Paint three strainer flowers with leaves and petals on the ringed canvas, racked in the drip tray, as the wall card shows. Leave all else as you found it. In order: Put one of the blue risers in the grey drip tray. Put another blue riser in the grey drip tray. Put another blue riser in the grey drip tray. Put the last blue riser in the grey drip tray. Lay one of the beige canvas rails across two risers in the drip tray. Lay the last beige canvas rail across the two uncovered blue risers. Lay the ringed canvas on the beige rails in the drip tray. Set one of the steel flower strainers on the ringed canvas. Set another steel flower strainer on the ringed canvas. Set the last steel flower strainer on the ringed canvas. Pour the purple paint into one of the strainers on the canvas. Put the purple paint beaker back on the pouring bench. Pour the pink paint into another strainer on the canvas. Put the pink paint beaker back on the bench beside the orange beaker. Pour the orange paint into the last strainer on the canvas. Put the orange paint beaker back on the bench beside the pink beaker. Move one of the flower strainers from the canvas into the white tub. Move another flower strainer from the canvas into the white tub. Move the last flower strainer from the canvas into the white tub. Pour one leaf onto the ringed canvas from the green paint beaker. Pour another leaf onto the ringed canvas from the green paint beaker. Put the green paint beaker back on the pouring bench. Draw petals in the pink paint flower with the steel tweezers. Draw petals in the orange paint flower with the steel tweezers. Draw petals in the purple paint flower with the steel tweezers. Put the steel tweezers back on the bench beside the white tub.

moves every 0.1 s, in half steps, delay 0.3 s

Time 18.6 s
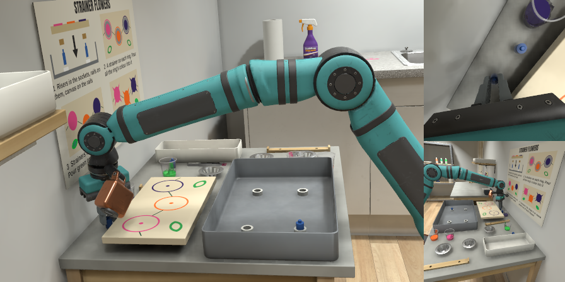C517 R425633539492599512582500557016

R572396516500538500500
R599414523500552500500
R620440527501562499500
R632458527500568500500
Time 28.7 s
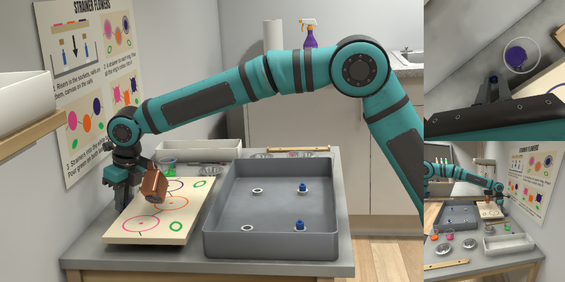C517 R431633558479597514557500582016

R559408469500546500500
R585438455503566500500
R602468446501578499500
R607484443500584500500
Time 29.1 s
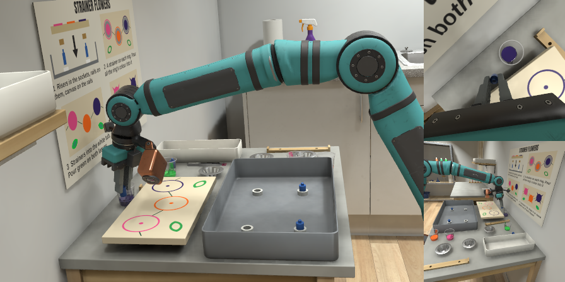C517 R435616556481597517567501574016

R610492443500584500500
R612494442500584500500
R612492442499584499500
R610492441499584499500
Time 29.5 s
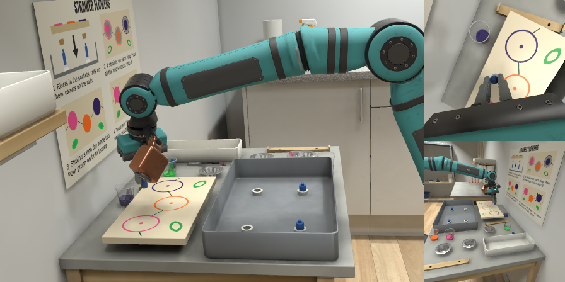C517 R453612547491597524594500534016

R610492441499586499500
R612494439500586500500
R610492441500586500500
R610492438500584500500
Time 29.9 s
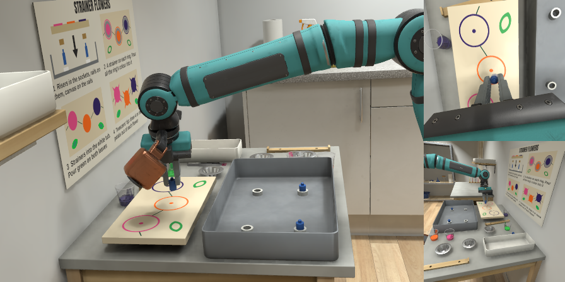C517 R472612536504597526599500484016

R610492438499584499500
R607496438499584499500
R600510442499578501500
R586530450500568500500
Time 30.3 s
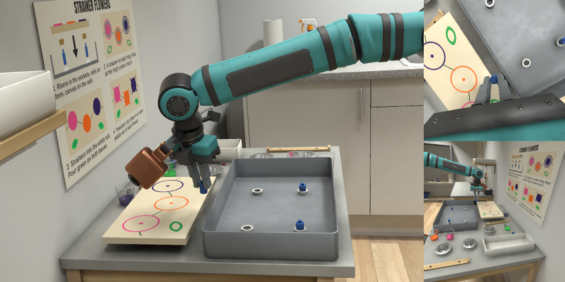C517 R491611526516597521578501438016

R559546466500546500500
R533552482499526499500
R513538493
hold
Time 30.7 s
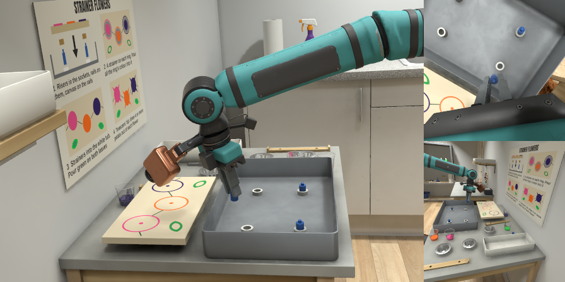C517 R506615517523597512546501411016

hold
hold
hold
hold
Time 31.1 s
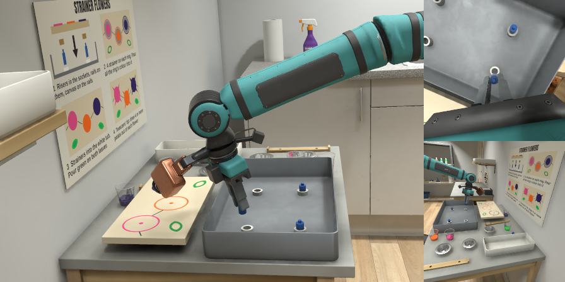C517 R507620516524597511542500409016

hold
R508504503
R516510507500500503500
R516520507
R510528504
R503534503
R501536501
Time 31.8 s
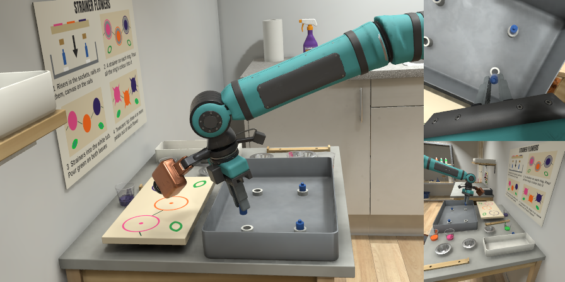C517 R509621517523597511542500409016

R503534500
R501530499
R501526499
R500522500
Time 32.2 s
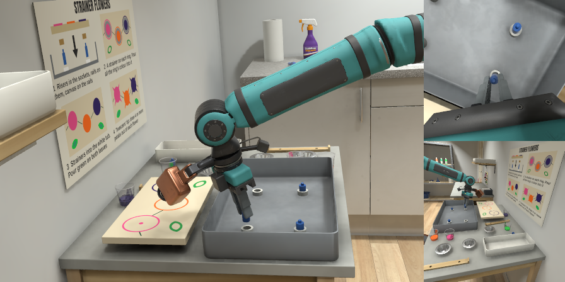C517 R509627517523597511542500409016

R503516500
hold
hold
R503500500500500500516
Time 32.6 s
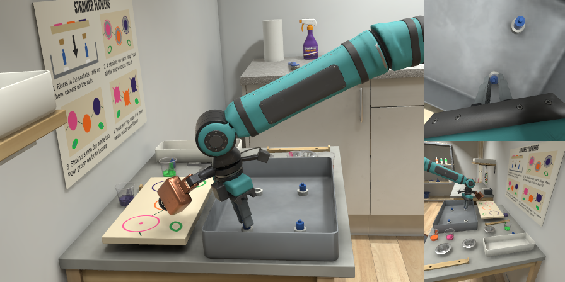C517 R509632517523597511542500409016

hold
hold
hold
hold
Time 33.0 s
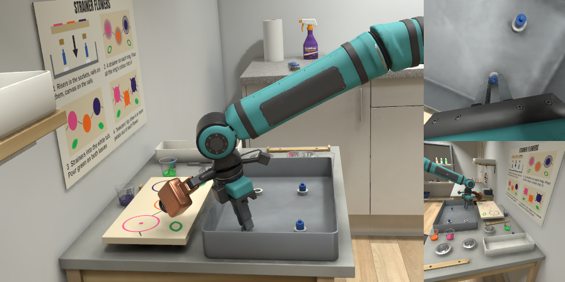C517 R509633517522597511542500409032

hold
R500470503
R496444510500504500500
R486426537501516501500
R475428565501530504500
R463440593503542506500
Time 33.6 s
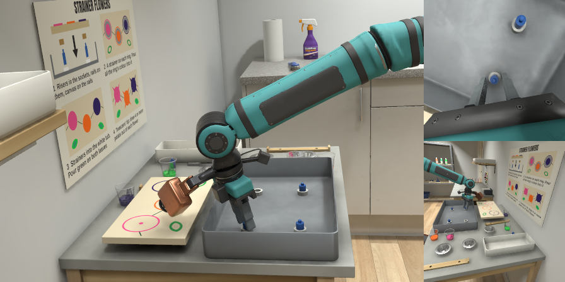C517 R509629517523597511542500409032

R458452608504548507500
R455460616504550507500
R453466617506552506500
R452468619506552506500
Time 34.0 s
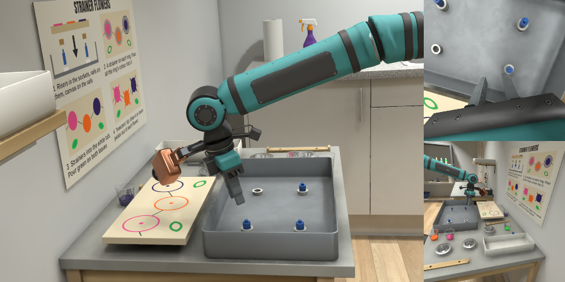C517 R503618531522597507521502402032

R452472619507552507500
R452474619506552508500
R453478620506554508500
R452482622506554508500
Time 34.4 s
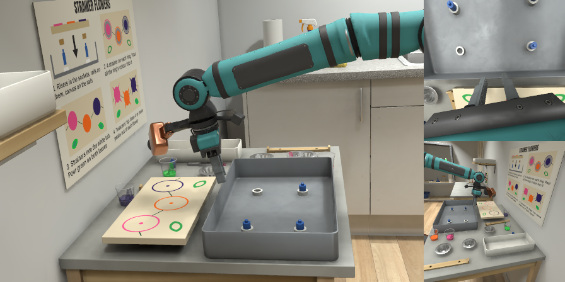C517 R495613551520598503490505401032

R451488620507554507500
R451492620507552507500
R451496620507552507500
R451500620504552507500
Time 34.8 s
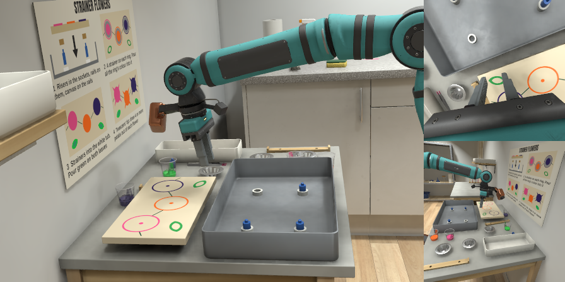C517 R486610573515599500458506410032

R451506620504554507500
R451510620506554508500
R451514620506554508500
R451516620506552508500
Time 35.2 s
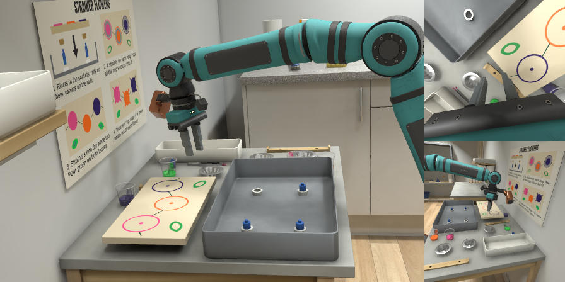C517 R477610594511599498431506428032

R451520620504552507500
R452522619506552506500
R452524616507552507500
R456528612507550507500
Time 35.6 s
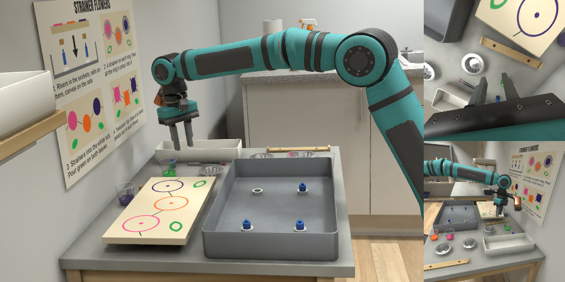C517 R469613615506600498411504454032

R459530600504544507500
R472538574503532506500
R483540542503518503500
R494530514501508501500
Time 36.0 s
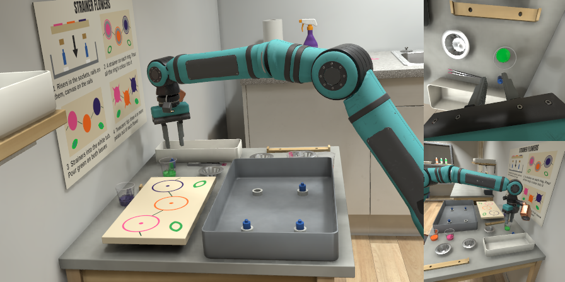C517 R460618635502600500402502483032

R500512503
hold
hold
hold
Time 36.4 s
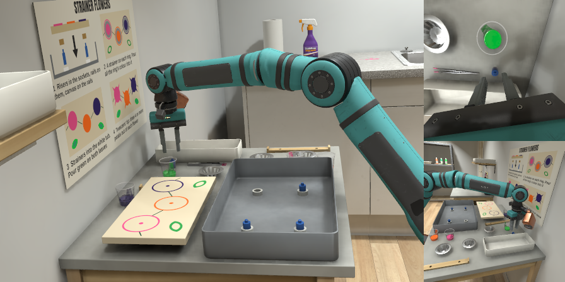C517 R458624641500600500400500491032

hold
hold
hold
hold
R501496496
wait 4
R501516499
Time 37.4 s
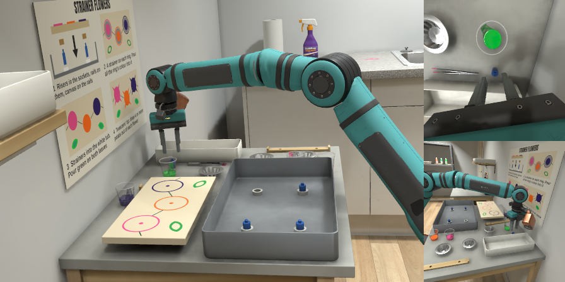C517 R458624641500600500400500491032

R500536500
R500552500
R500550500
R501532499
hold
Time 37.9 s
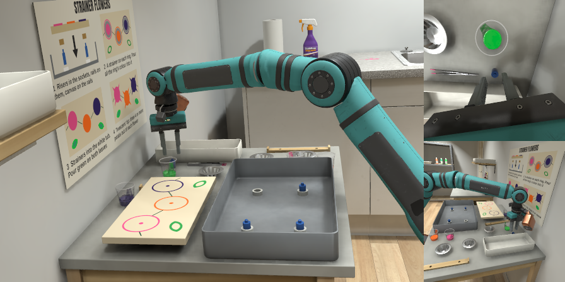C517 R458628641500600500400500491032

R501500499
hold
R501498499501500501467
hold
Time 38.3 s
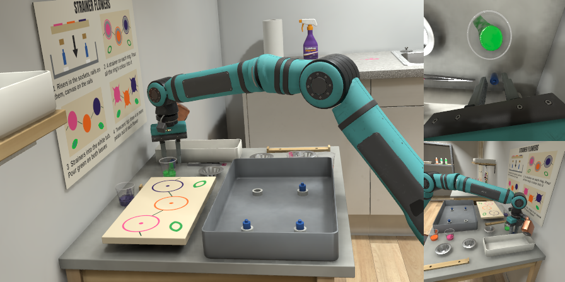C517 R458634641500600500400500491032

hold
hold
hold
hold
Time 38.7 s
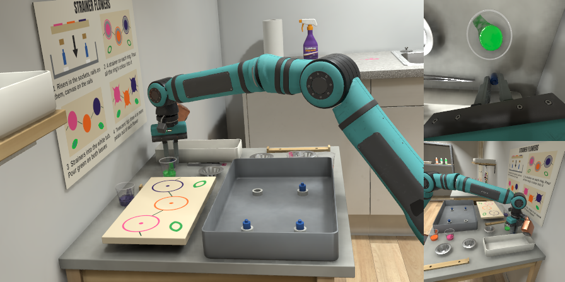C517 R458634641500600501400500491016

R504466496
R510438490500498500500
R530414467500490500500
R552412442500480500500
R572420419500472500500
R582430407500468500500
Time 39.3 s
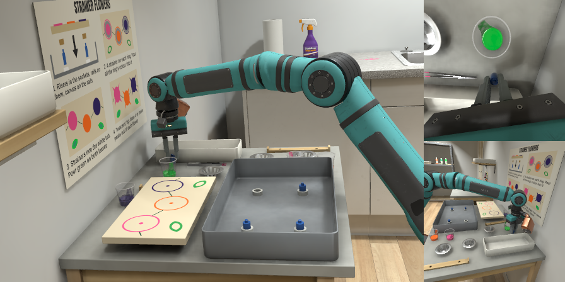C517 R459626639500600500401500489016

R586442402500466500500
R589450400500464500500
R593458398500464500500
R595466397500464500500
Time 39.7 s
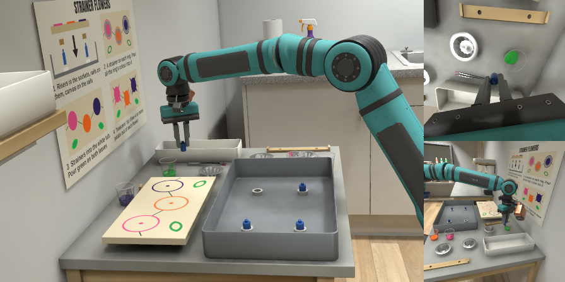C517 R472614625500600501404500471016

R595476394500464500500
R595486394500462500500
R595496394500462500500
R595506394500462500500
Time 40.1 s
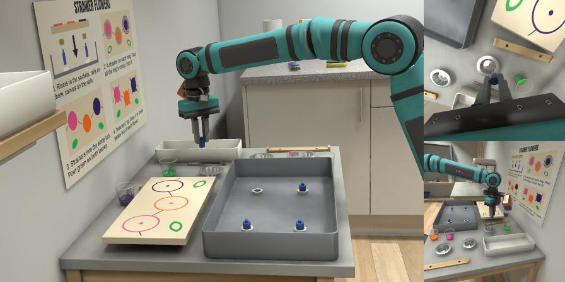C517 R488608607499600501413500451016

R593516395500464500500
R593522395499464499500
R590530401499464499500
R583534408497468500500
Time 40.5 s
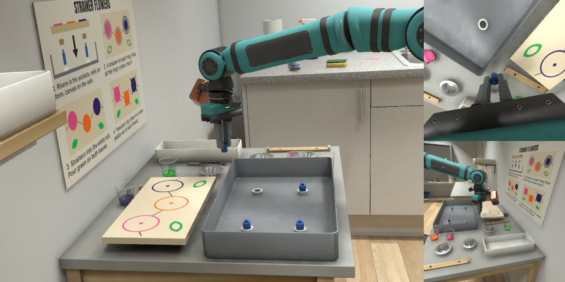C517 R504609589499600501426500433016

R561544431499476501500
R537546458500486500500
R516534482500494500500
hold
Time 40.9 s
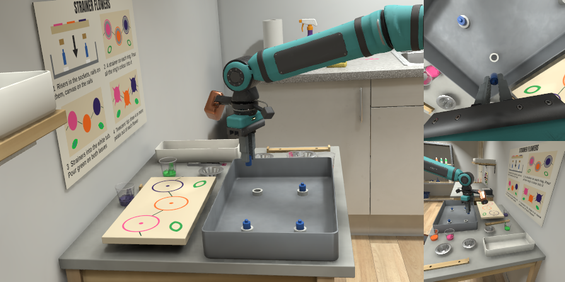C517 R518615573499600500441500419016

R503502497
hold
hold
hold
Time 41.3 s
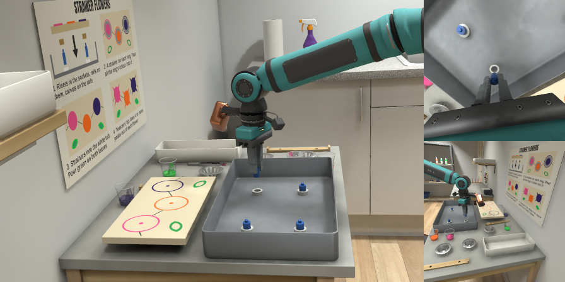C517 R520620571499600500443500418016

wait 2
R500514500
R500532500
R500544500
R501542499
R501536499
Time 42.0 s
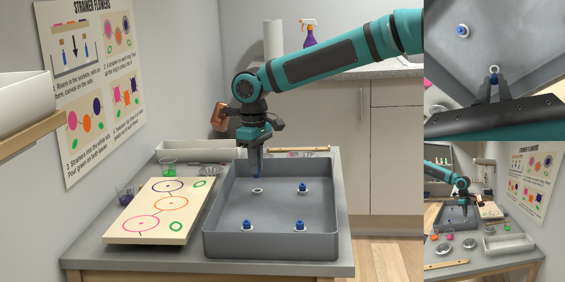C517 R520622571499600500443500418016

R501530499
R501526499
R501522499
R501516499
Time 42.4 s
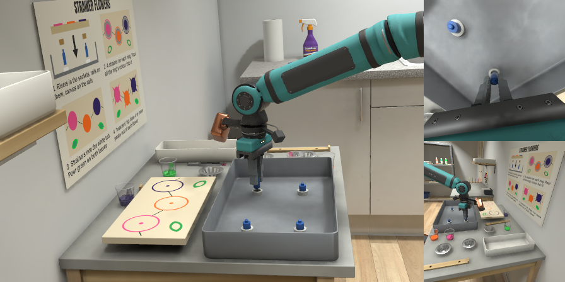C517 R520630571499600500443500418016

hold
hold
hold
hold
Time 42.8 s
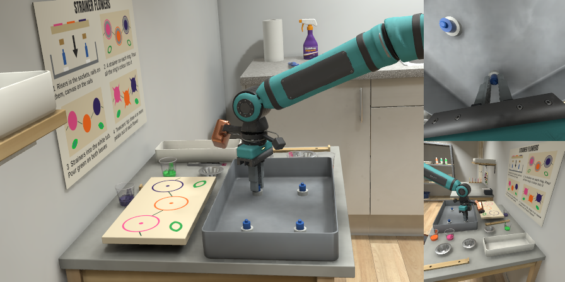C517 R520633571499600500443500418016

hold
hold
R501500501
hold
hold
R501500499500500500516
hold
R501498499
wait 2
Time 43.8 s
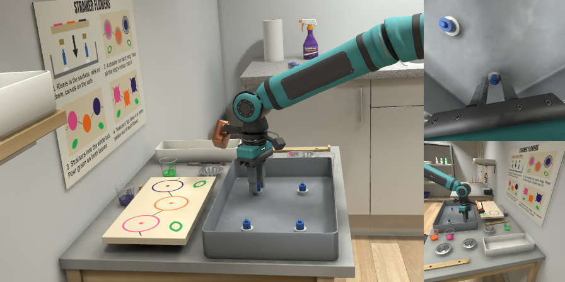C517 R520633571499600500443499418032

hold
R503470503
R507442510500498500500
R521422538500494500500
R535422569500490500503
R548434596501486499500
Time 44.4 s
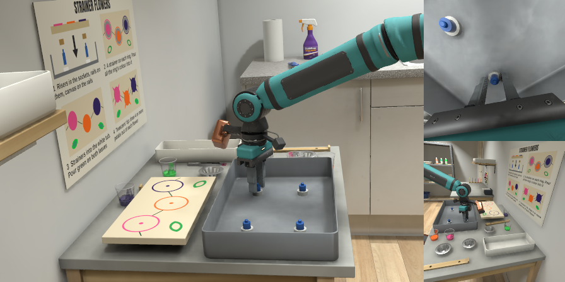C517 R520631571499600500443499418032

R554448610501484499500
R558460617501484499500
R561468620500484500500
R562476622500484500500
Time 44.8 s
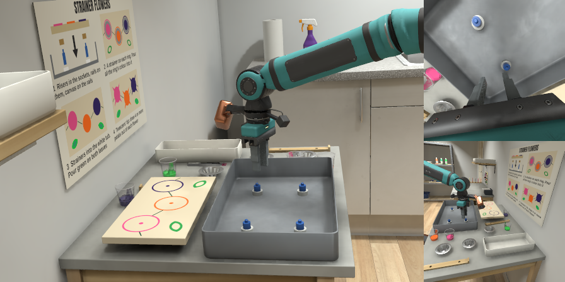C517 R526619584499600500448500415035

R562482622501484499500
R561494623501484499500
R561502623501482499503
R561514623501482499500
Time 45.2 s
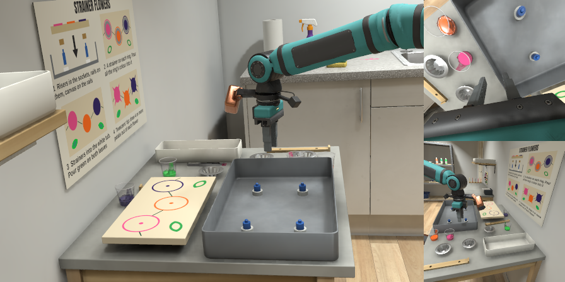C517 R536613604499600499457499410035

R559520622501482499500
R559530619501484499500
R558534617503484500500
R557540613503484500500
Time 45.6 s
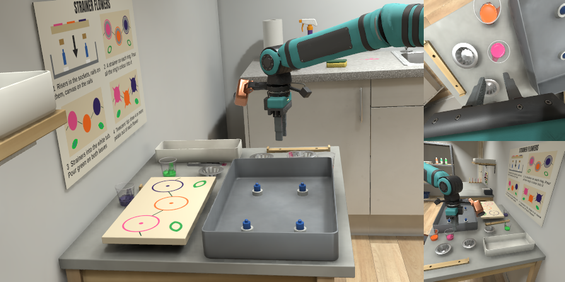C517 R546614626500600499466499406038

R554540607500486500500
R545536588500488500500
R534528565500492500500
R520514537503494500500
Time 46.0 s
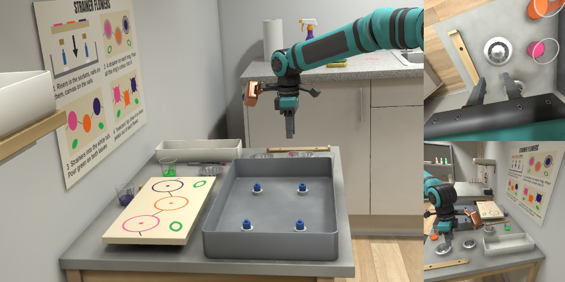C517 R556621646500600500476500403038

hold
hold
hold
hold
